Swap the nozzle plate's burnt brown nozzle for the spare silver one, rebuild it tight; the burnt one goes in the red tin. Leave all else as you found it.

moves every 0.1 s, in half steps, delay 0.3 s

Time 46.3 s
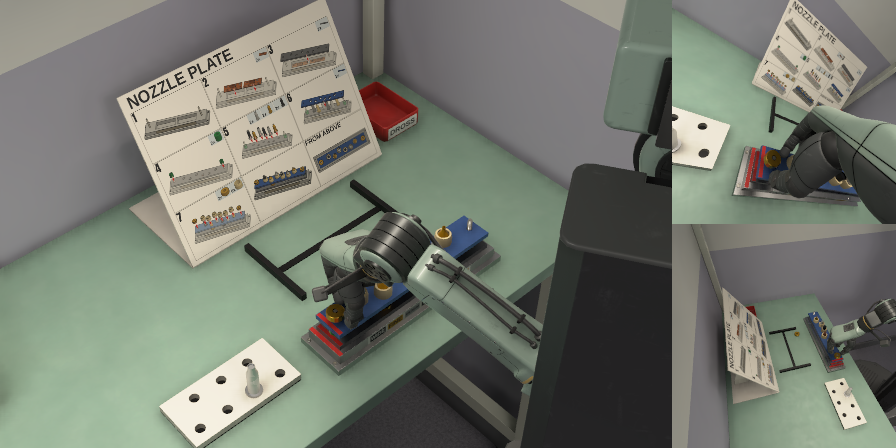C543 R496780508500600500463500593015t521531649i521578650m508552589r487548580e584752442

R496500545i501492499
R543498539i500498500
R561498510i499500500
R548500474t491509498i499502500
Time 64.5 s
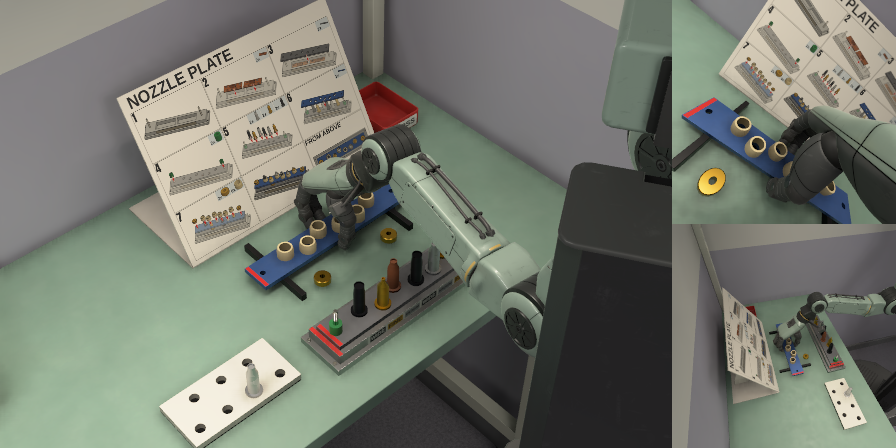C543 R489796563500600500433500574052t520520649i531592650m507591650r487552567e561745473

Rt500491500i500510500m501510500r500497508
Rt500494500i500507500m501508500r500498507
Rm501503500r500500505
Rt500499500i499500500r500500504
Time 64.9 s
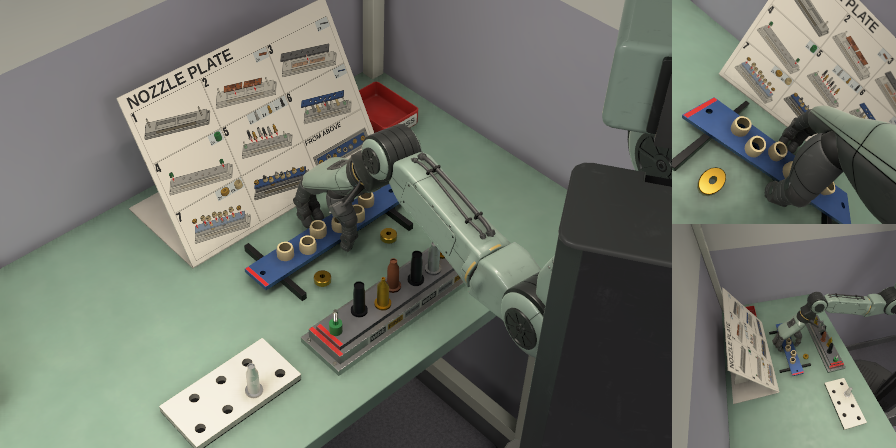C543 R489796563500600500433500574067t520513649i531600650m507599650r487549572e561745473

Ri500498500m500499500
hold
hold
R500490500
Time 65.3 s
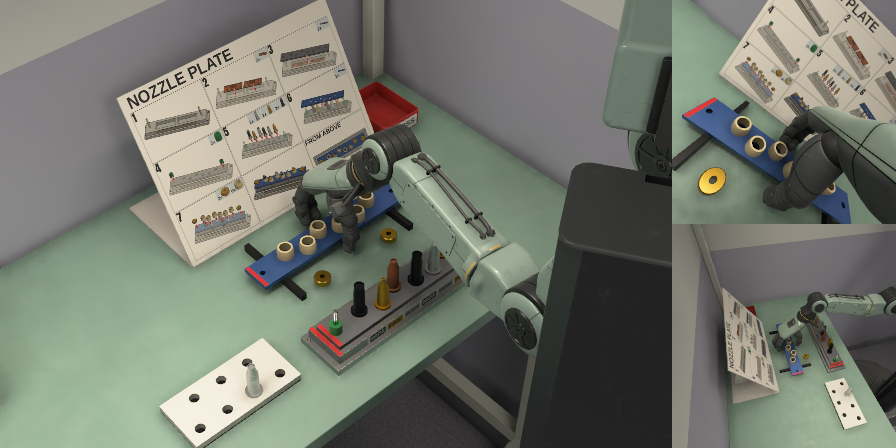C543 R489796563501600500433500574076t520509649i530604650m508604650r487548579e561745473

R500480500
R500470500
R500460500
R500446500
R500434500500502500500
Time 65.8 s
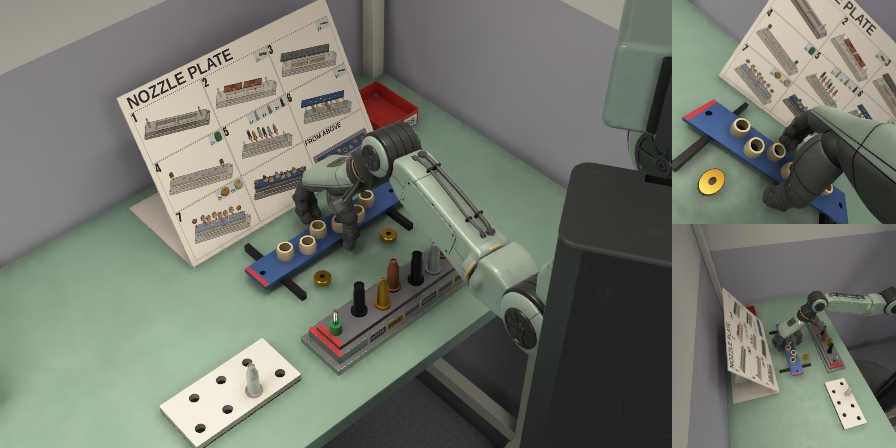C543 R489794563500600500433500574075t520509649i531603650m508603650r487548579e561745474

R502436497
R505444494
R509454489
R514462483
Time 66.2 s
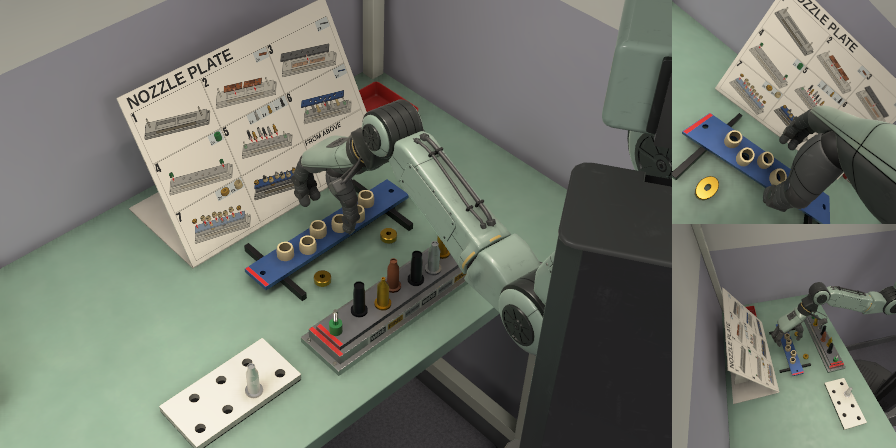C543 R489782563500600501433500574075t520509649i531603650m508603650r487548579e560744475

R518472474
R522478469
R528488461
R533494455
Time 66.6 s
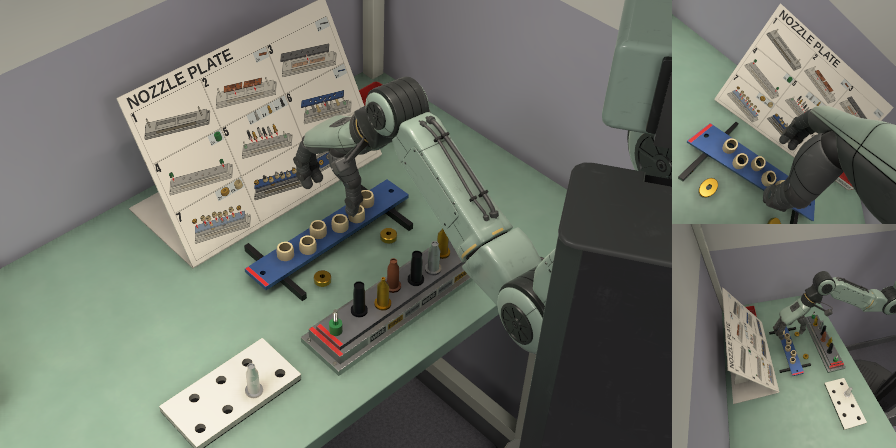C543 R491772561500600501433500574075t520509649i531603650m508603650r487548579e560744475

R541500441
R550502430
R553502425
R552502427
